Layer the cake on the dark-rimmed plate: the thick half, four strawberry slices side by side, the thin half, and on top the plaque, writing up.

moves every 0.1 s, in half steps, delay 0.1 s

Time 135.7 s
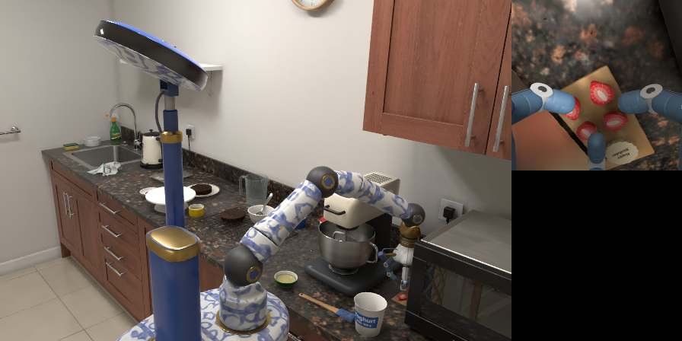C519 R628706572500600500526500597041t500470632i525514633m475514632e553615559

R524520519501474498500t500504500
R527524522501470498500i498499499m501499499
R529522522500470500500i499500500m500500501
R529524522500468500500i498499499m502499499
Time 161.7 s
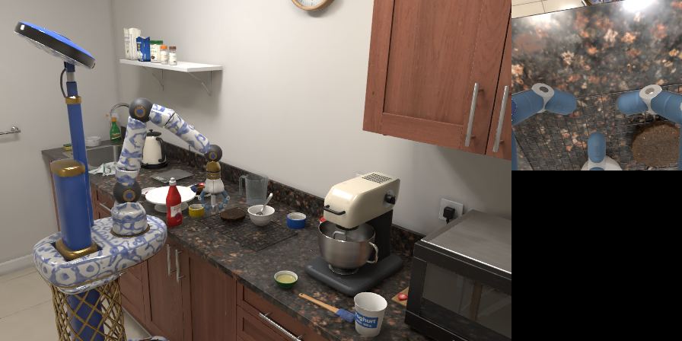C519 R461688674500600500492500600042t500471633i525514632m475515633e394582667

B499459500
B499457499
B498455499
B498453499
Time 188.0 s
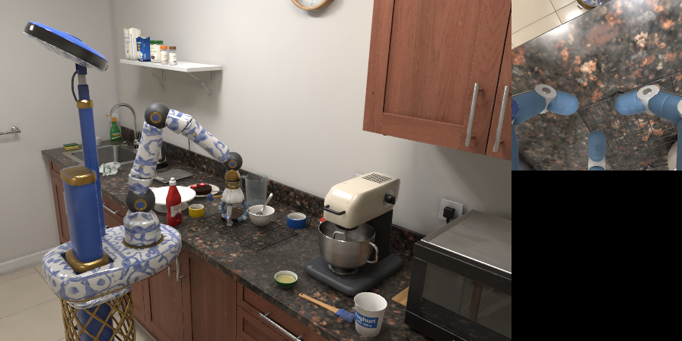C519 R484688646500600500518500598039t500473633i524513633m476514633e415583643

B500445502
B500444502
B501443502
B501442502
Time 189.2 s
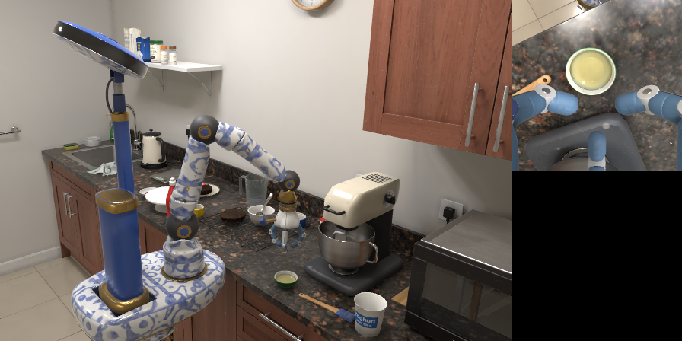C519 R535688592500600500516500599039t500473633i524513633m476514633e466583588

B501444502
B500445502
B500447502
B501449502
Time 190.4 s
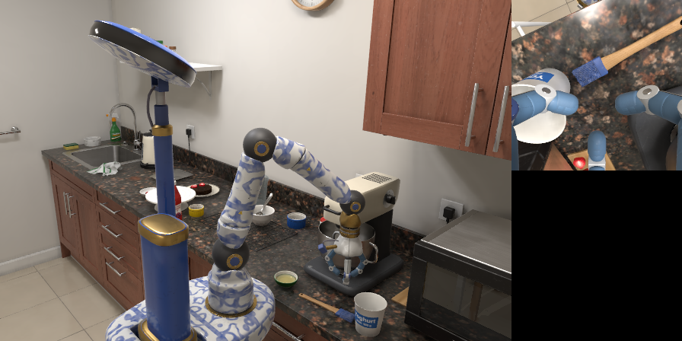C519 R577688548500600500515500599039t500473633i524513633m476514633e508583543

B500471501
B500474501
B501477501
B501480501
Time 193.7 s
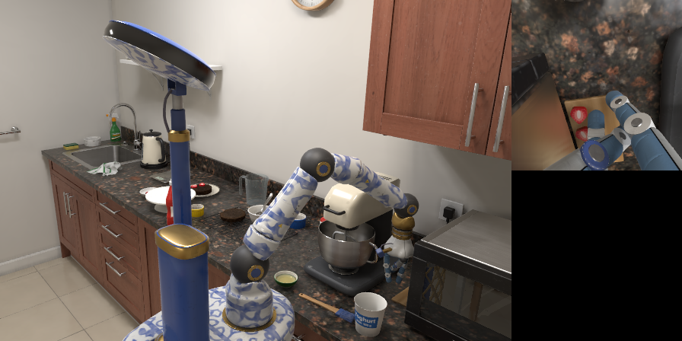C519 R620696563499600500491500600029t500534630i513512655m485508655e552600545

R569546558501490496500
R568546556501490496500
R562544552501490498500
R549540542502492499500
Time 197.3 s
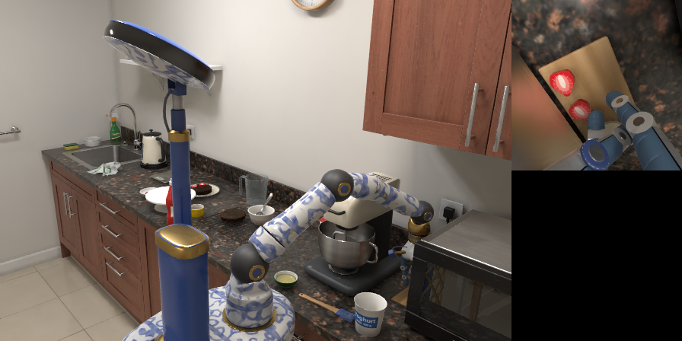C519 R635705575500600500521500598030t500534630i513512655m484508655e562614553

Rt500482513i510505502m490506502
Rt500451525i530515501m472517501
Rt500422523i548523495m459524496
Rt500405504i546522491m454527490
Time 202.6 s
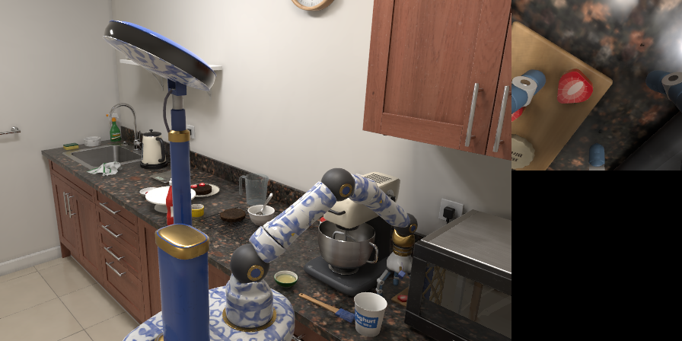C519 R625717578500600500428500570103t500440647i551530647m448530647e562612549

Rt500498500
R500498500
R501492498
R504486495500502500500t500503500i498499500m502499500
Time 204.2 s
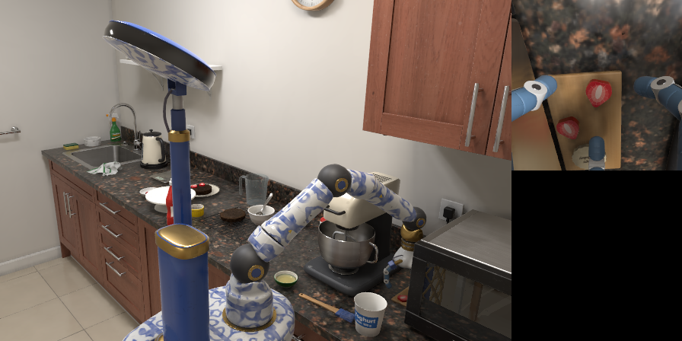C519 R629708570500600500494500600079t500451647i541524647m460523647e559608549

R497498497499540502500t500505499i496497497m504498497
R497500495500532500500t500507495i494497494m505497494
R497500497500522500500t500509491i491495488m508495488
R498500499498514499500t500512488i490495489m510494489
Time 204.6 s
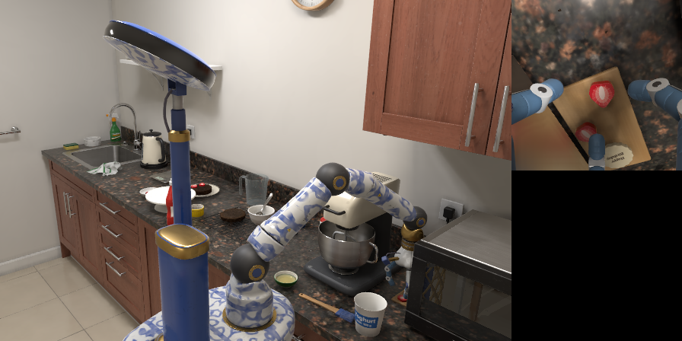C519 R628708569500600500522500598064t500459644i534520642m466520642e558608550

R500500500500508500500t500512491i496498498m504498498
R500500500500502500500t500509498i492495498m509495498
Rt500494504i500500498m500500498
Rt500495501i500500497m500500497
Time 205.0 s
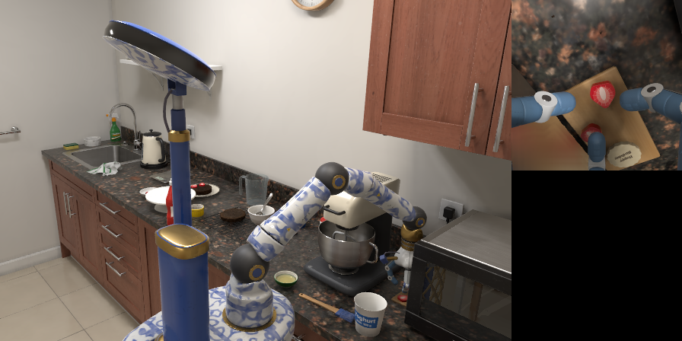C519 R628708569500600500526500596041t500472635i525514635m475514635e558608551

Rt500499496i499499498m501500498
R500502500500506500500t500505495
R501508502500512500500t500505498
R503518505500520500500m501499500
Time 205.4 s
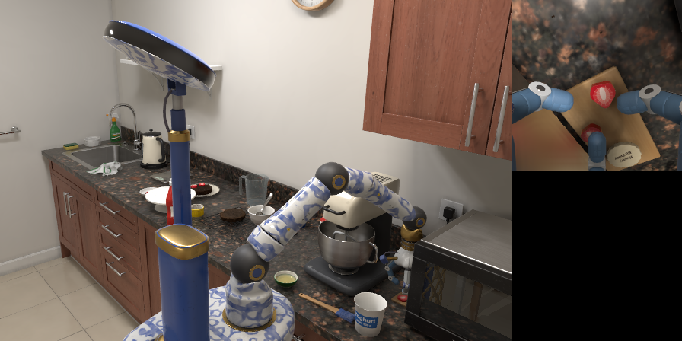C519 R628708569500600500529500596041t500470633i524514633m476514632e558609551

R503524505500528500500t500503500
R503526505500534500500
R502526507500534500500
R503524505500530500500
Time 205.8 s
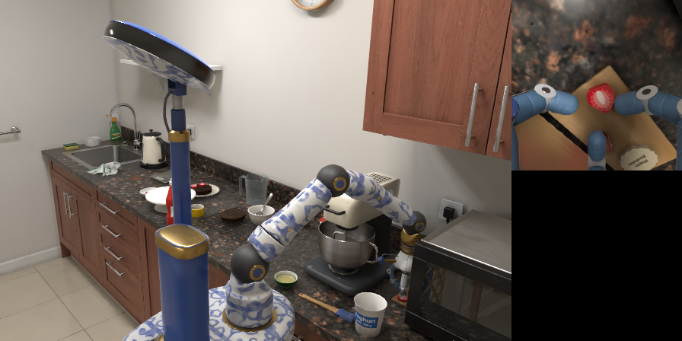C519 R629713571500600500549500587037t500473633i523513633m477513632e560612554

R503522505500524500500
R501522504500516500500
R501522502
R500522500
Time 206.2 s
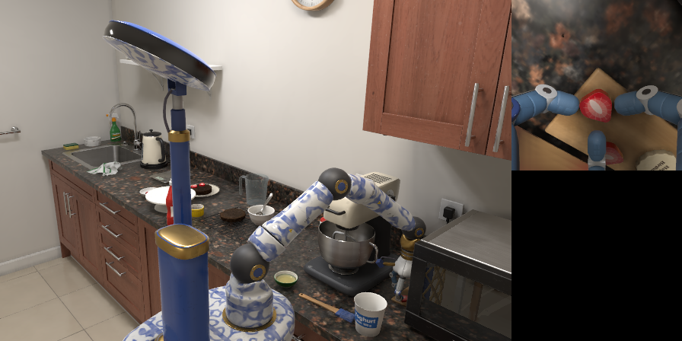C519 R629718572499600500562500578037t500473633i523513633m477513632e561615556

R501520498
hold
R498506499
Rt500504500i496498501m503498501
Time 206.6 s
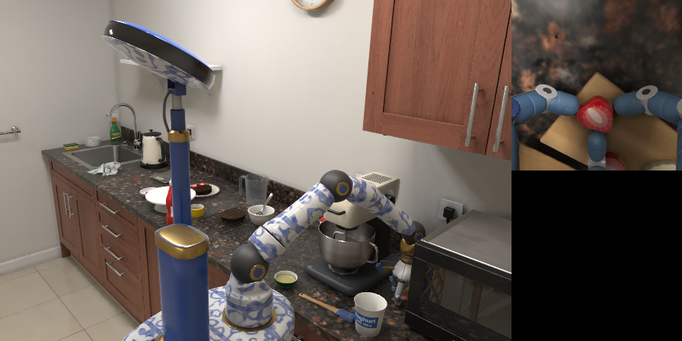C519 R630721572500600500562500578037t500474632i523513632m477513632e562616556

hold
Rm503498501
Rt500503501i496498501m503498501
Ri496498501m504498501
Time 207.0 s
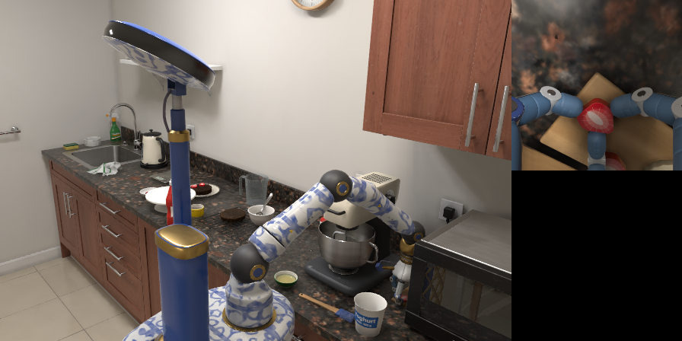C519 R629721572500600500562500578029t500477632i519511632m480511632e562616556

Rt500503501
Rt500504500i496498500m504498500
Ri495497500m504497500
Rt500504500i498499500m505497500
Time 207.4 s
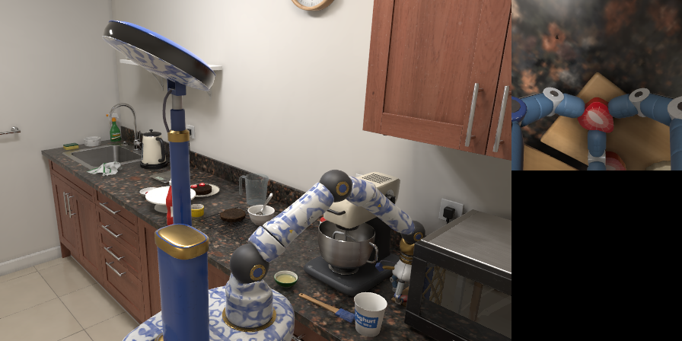C519 R629721572500600500562500578025t500480633i517510633m482511633e562616556

Rt500501499i497498499m503498499
Rt500502498i497498498
hold
Rt500502499
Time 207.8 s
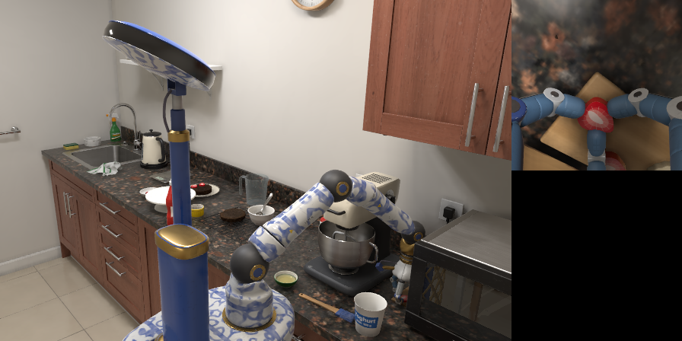C519 R630721572500600500562500578024t500480632i517509632m482510632e562616556

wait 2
R498500499
R498492499
R500482500t500501500i498499500m502499500
R499472498m502499499
R490460491500494500500
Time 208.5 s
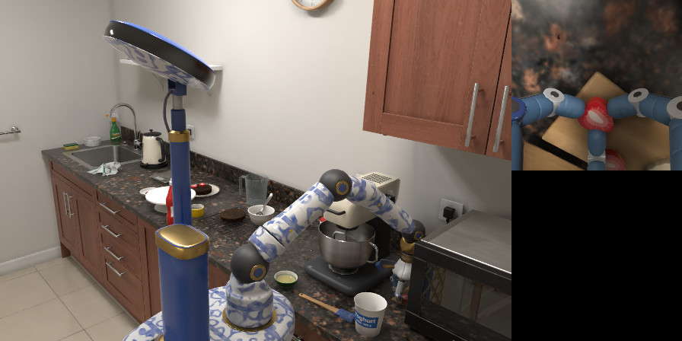C519 R629718572500600500562500578025t500479633i518509633m482510633e561614555

R480450482500486500500
R463438469500476500500
R449430459500468500500e444436470
R440428453500464500500
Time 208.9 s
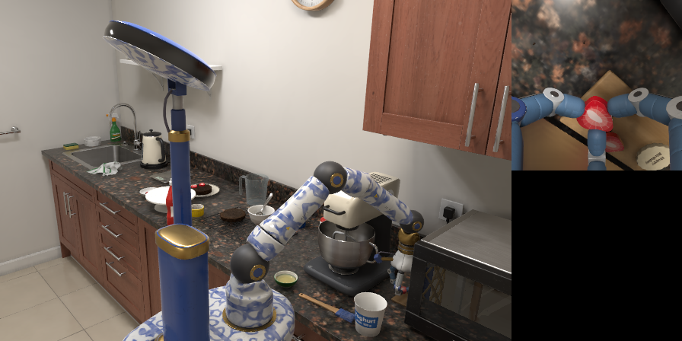C519 R623707566500600500551500586025t500479633i518510633m482510633e552602550

R436432454499466502500
R424442461499470502500
R408454471499478502500
R390472487498488501500
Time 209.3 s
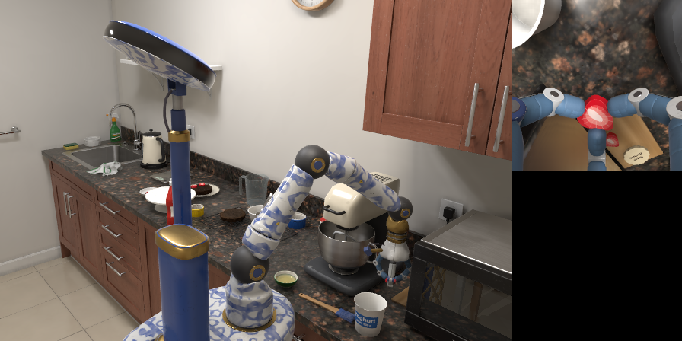C519 R608693557501600501530499595025t500479633i518509633m482510633e535589541

R376488497
R369496508499498502500
R369498516499500502500
R375500534499504502500
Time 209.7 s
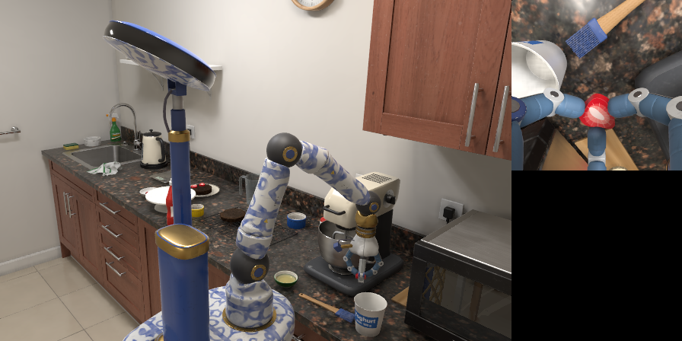C519 R582690557501600500526499597025t500479633i518509633m482510633e515582533

R384500553499508504500
R396500571499514504500
R405500584499516502500
R408500593500516500500
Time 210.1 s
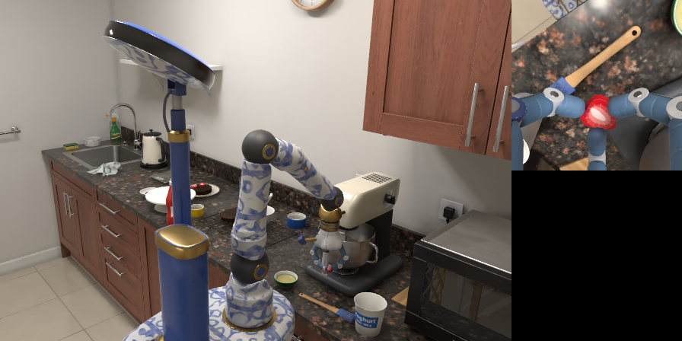C519 R557690570501600500534500594025t500479633i518509633m482510633e504580529

R412500596501516502500
R420500603501516502500
R432500612501516502500
R450502621501516502500
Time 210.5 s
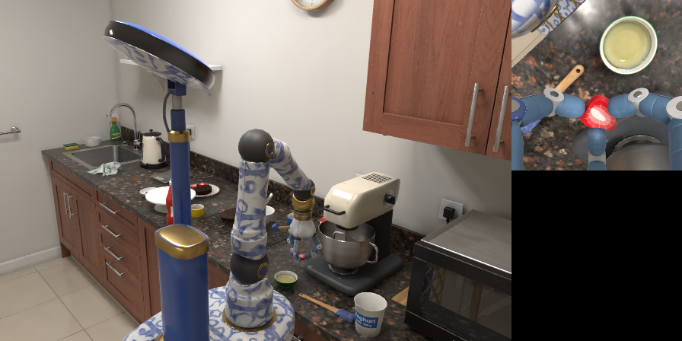C519 R539690591501600499544500590025t500479633i518509633m482510633e506581536

R469502628502514501500
R493500633504514501500
R511500634504514501500
R524502633502512501500
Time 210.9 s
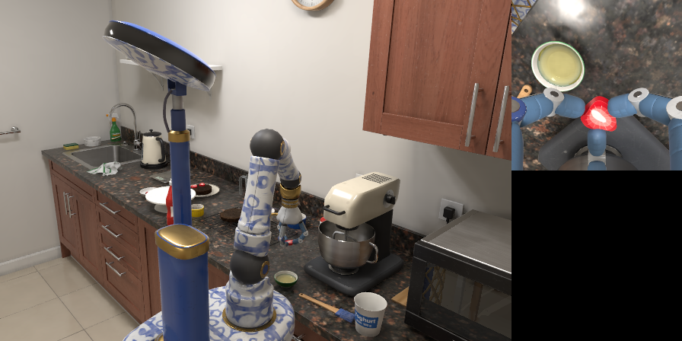C519 R534690618500600499554501584025t500479633i518509633m482510633e515587555

R531502631502512501500
R535502630502512501500
R537502630504512499500
R537502630504512499500
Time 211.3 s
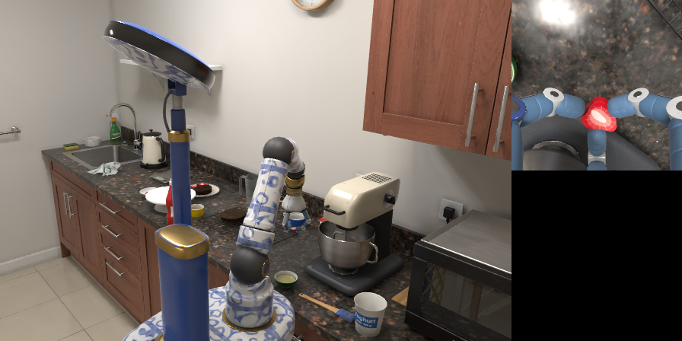C519 R541690646500600499561501579025t500479633i518509633m482510633e522600576

R536502628502510499500
R531502614502510499500
R528502597502510499500
R519502567504506499500
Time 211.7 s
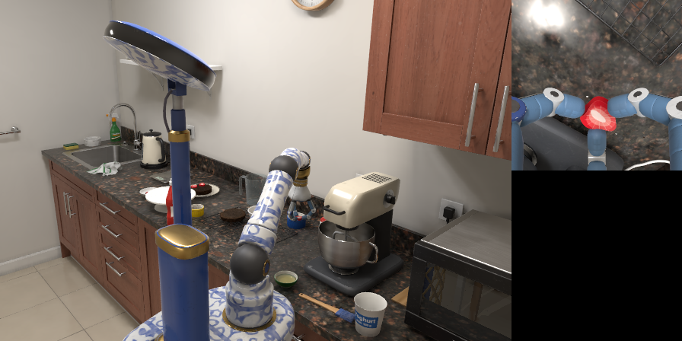C519 R547690671500600499567501575025t500479633i518509633m482510633e526624596

R511504542507504498500
R507502521
R502500507
hold
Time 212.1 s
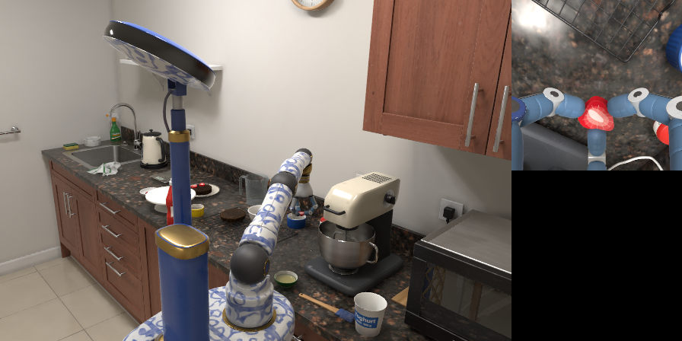C519 R550691679501600502568498573025t500479633i518509633m482510633e526633600

hold
hold
B500501500
B500504500
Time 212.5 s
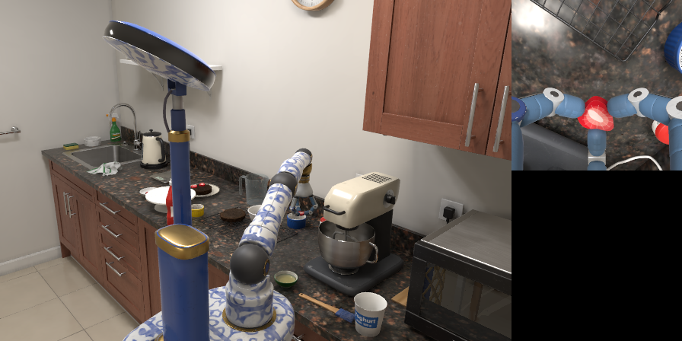C519 R549691679501600502568498573025t500479633i518509633m482510633e526633600

B500507500
R499500502 B500511500
B500514500
B500516500
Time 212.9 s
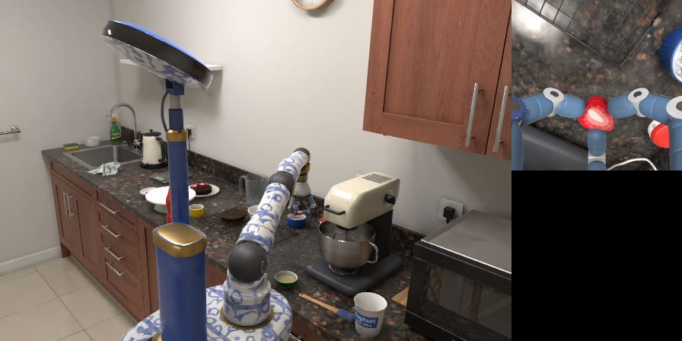C519 R547690682501600502569498573025t500479633i518509633m482510633e523633603

B500519500
B500522500
B500525500
B500528500
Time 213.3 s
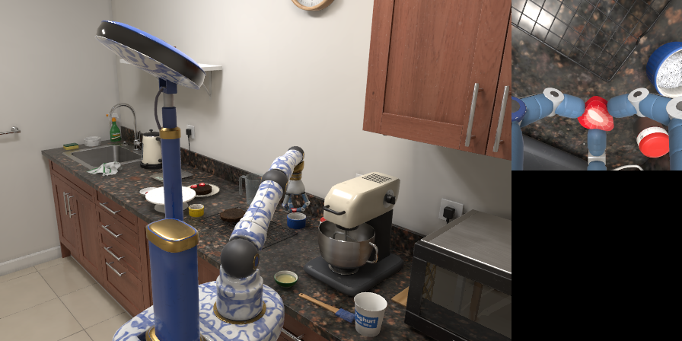C519 R540691689501600502568498573025t500479633i518509633m482510633e516633610

B500531500
B500533500
B501535500
B501537500
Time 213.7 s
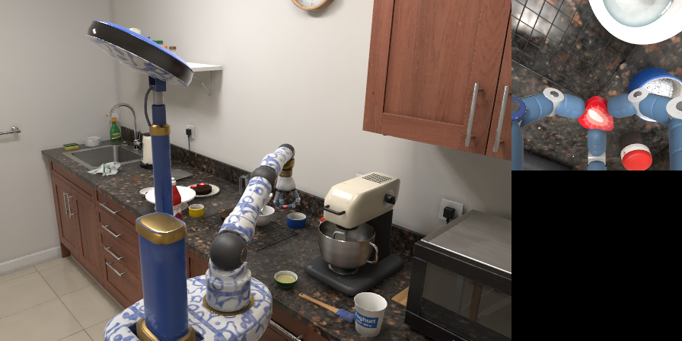C519 R530690699501600502568498573025t500479633i518509633m482510633e507633620

B500540500
B500542500
B500544500
B500545500
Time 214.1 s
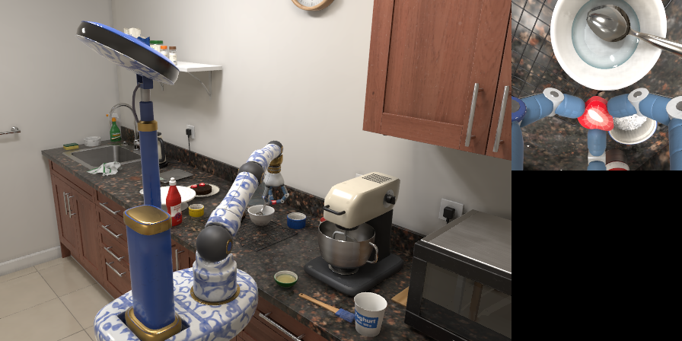C519 R518691713501600502568498573025t500479633i518509633m482510633e494633634

B500547500
B500549500
B500550500
B500551500
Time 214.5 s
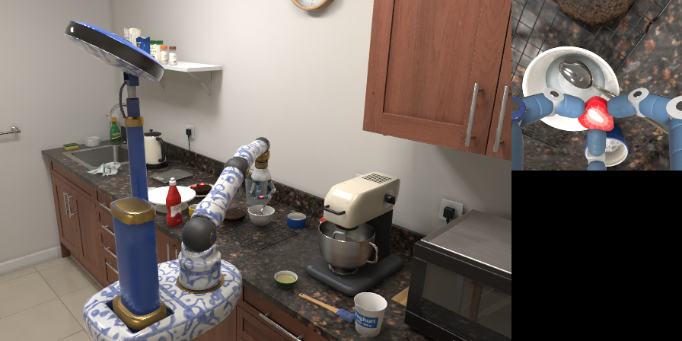C519 R503691728501600502568498573025t500479633i518509633m482510633e480633649

B501551500
B501552500
B500553500
B500554500
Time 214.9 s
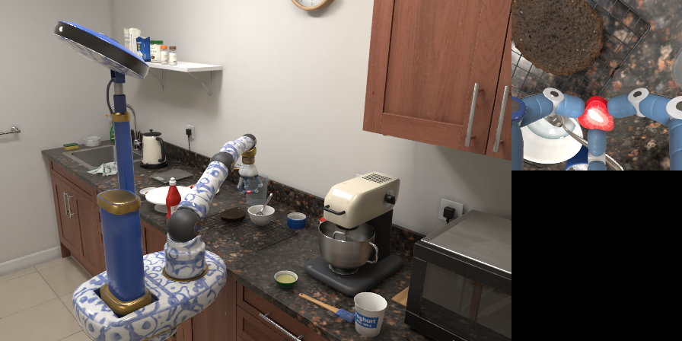C519 R488691745501600502569498573025t500479633i518509633m482510633e464633666

B500554500
B500554500
B500554500
B501554500
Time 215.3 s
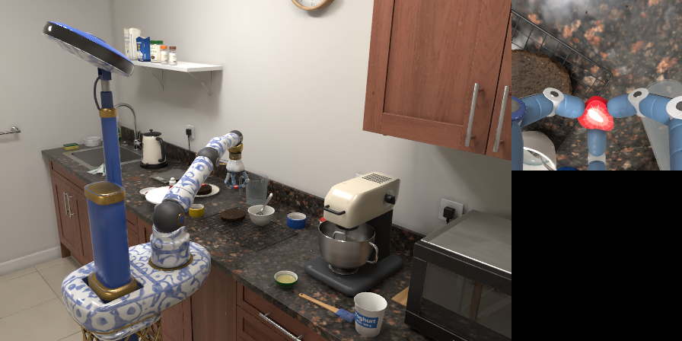C519 R471691762501600502568498573025t500479633i518509633m482510633e448633683

B501553500
B500552500
B500551500
B500551500
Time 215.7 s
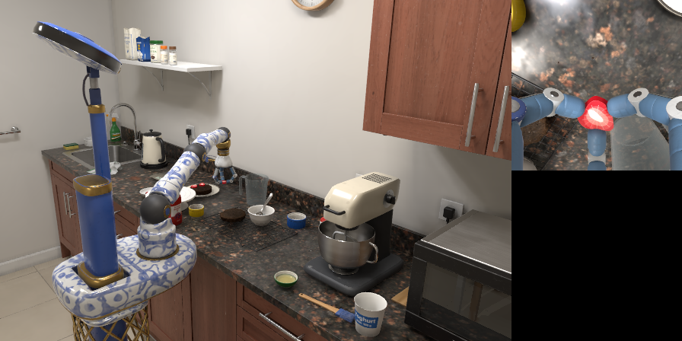C519 R456690779501600502569498573025t500479633i518509633m482510633e432633700

B500550500
B500548500
B500546500
B500544500
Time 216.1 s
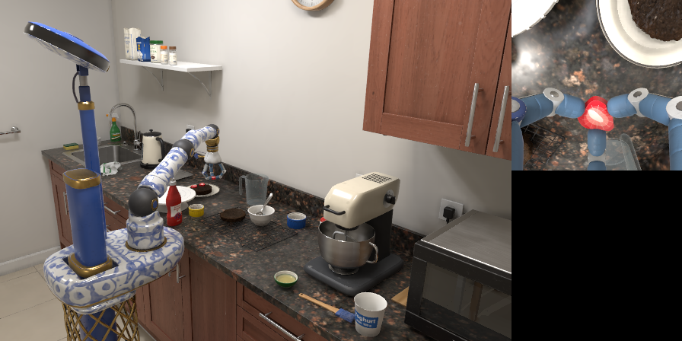C519 R441691794501600502568498573025t500479633i518509633m482510633e417633715

B501543500
B501541500
B500539500
B500537500
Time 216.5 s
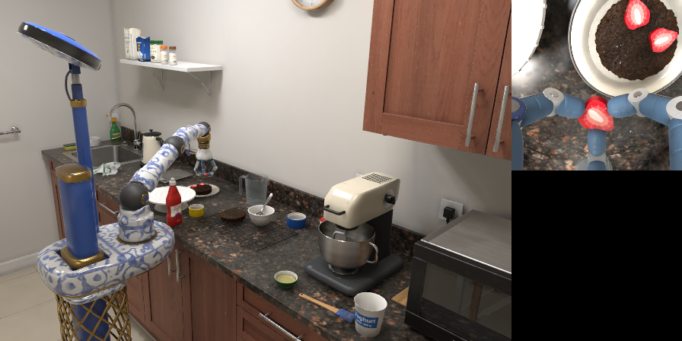C519 R429691808501600502569498573025t500479633i518509633m482510633e405633728

B500535500
B500532500
B500529500
B500526500
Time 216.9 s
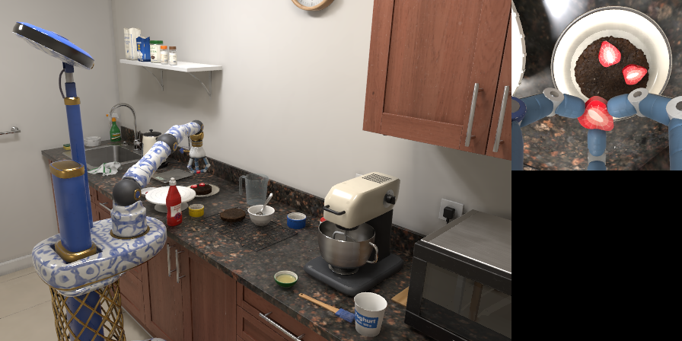C519 R419691818501600502568498573025t500479633i518509633m482510633e395633739

B500524500
B500521500
B500518500
B500515500
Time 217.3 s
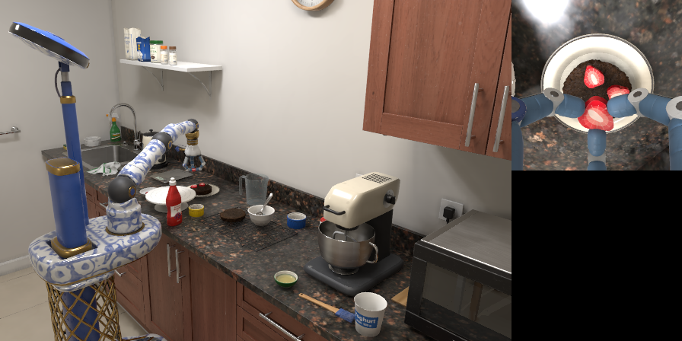C519 R412691825501600502568498573025t500479633i518509633m482510633e389633745

B500512500
B500509500
B500506500
hold
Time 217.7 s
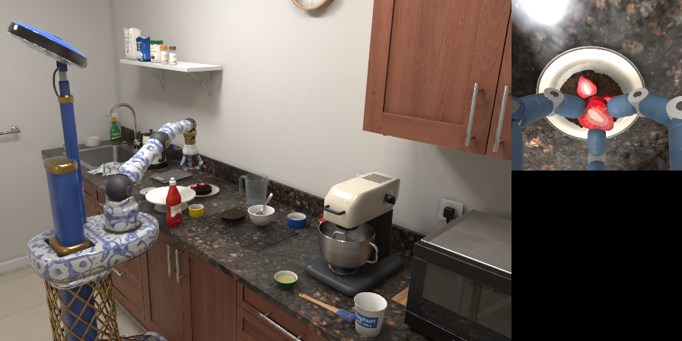C519 R410691828501600502569498573025t500479633i518509633m482510633e386633748

hold
hold
R503504497500506500500
R506508493500514500500
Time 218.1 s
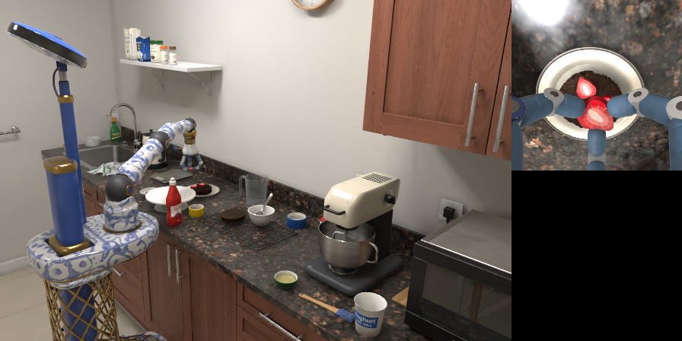C519 R410691827501600502570498572025t500479633i518509633m482510633e386633748

R512516487500524500500
R517522482500534500500
R520528479499542502500
R523530477499546502500
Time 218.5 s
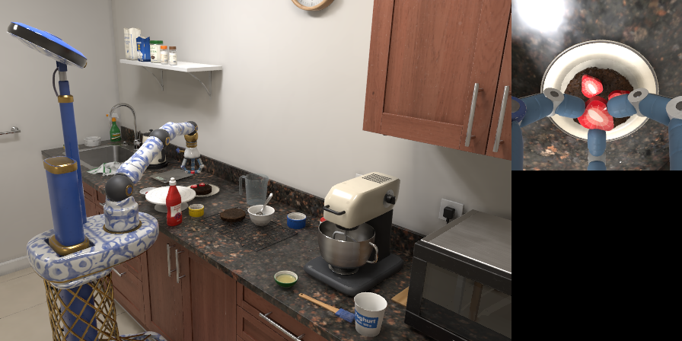C519 R413696824501600501585499553025t500479633i517509633m482510633e388629746

R523532477498546499500
R523530477498546499500
R525530478500546500500
R523530477499546502500
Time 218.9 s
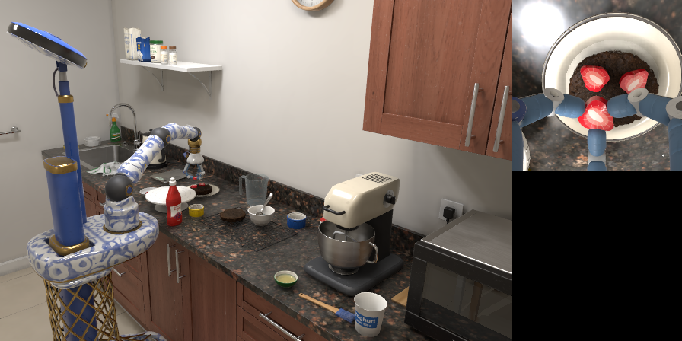C519 R419703819501600501598499520025t500479633i517509633m482510633e389626744

R520530479499542502500
R515530483500538500500
R512528487498526499500
R506526491500512500500
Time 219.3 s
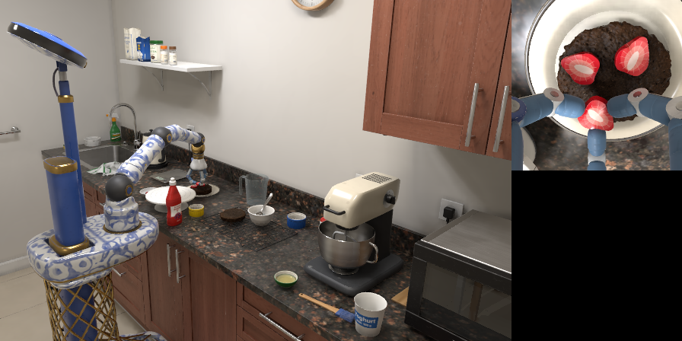C519 R422709816500600500600500493025t500479633i517509633m482510633e391627744

R505526497500504500500
R502522499
R501514498t500500499i500500499m500500499
Rt500496499i503503499m497502499
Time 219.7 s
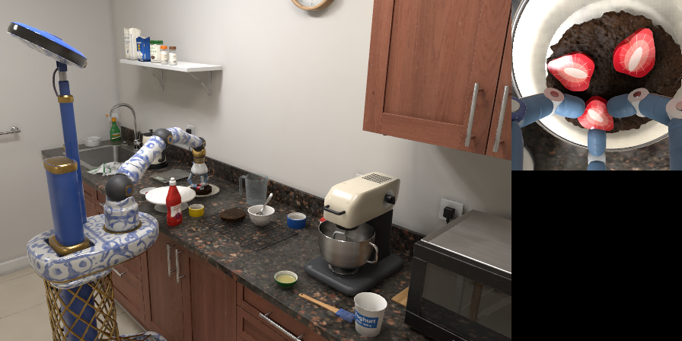C519 R423714815500600500600500491025t500479633i518509633m482510633e391628744

Rt500494500i506504500m495503500
Ri506504500m495503500
Ri504502500
hold
